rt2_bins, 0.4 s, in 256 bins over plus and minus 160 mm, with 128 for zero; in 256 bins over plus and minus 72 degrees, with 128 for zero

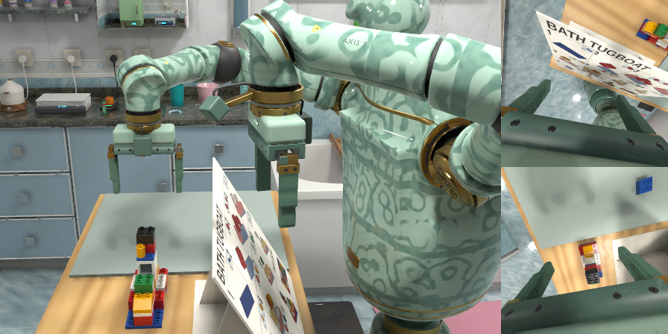R 557 -85 192, 0 0 -100, -99 16 0, 110. L 405 295 314, -1 1 -100, 0 -100 -1, 110. Base. Camera 591 967 619, -21 -91 -35, -98 22 0

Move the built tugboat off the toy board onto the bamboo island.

1 128 128 128 128 128 128 1 128 128 128 128 128 128 0 128 128 128
